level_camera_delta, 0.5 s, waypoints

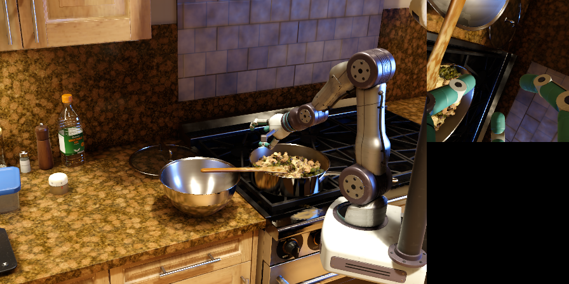R 159 606 1464, -54 54 65, -11 -81 58, 49, tips 0 -32 123, 27 15 123, -27 15 123. Camera 869, 1 40 92, 100 -2 0

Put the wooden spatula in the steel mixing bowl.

R498610502500500500501t500500499i500501500m500501500
